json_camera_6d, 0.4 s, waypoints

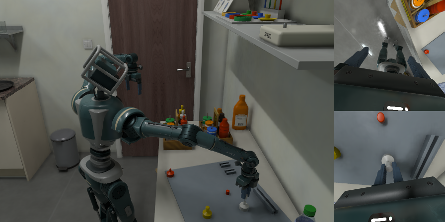R 381 409 1272, 1 91 41, 82 -25 52, 18. L -214 -133 1693, 1 91 41, 71 28 -65, 110. Base. Camera 982, -1 -91 -41
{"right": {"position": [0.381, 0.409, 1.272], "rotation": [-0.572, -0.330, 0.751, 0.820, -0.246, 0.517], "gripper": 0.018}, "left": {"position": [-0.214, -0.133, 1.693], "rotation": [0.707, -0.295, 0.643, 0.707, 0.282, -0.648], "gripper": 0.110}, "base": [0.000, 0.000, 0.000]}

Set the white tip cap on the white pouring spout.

{"right": {"position": [0.383, 0.411, 1.271], "rotation": [-0.572, -0.328, 0.752, 0.820, -0.246, 0.516], "gripper": 0.000}, "left": {"position": [-0.214, -0.133, 1.693], "rotation": [0.707, -0.295, 0.643, 0.707, 0.282, -0.648], "gripper": 0.110}, "base": [0.000, 0.000, 0.000]}
